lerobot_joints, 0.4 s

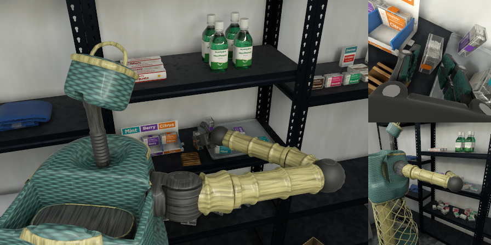R joints 75 70 94 126 -134 -37 43, 730 -224 68, 70 43 -58, 53 -85 0, 48. Torso joints 736. Base. Camera -702 -350 1046, 85 12 -52, 13 -99 -3
{"j1.pos": 74.9, "j2.pos": 70.2, "j3.pos": 93.5, "j4.pos": 126.0, "j5.pos": -134.5, "j6.pos": -37.1, "j7.pos": 43.0, "grip.pos": 43, "t1.pos": 735.8, "forward.pos": 0.0, "left.pos": 0.0, "turn_left.pos": 0.0}

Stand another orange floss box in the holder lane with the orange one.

{"j1.pos": 74.6, "j2.pos": 70.0, "j3.pos": 93.4, "j4.pos": 125.8, "j5.pos": -135.1, "j6.pos": -36.9, "j7.pos": 43.4, "grip.pos": 25, "t1.pos": 735.8, "forward.pos": 0.0, "left.pos": 0.0, "turn_left.pos": 0.0}
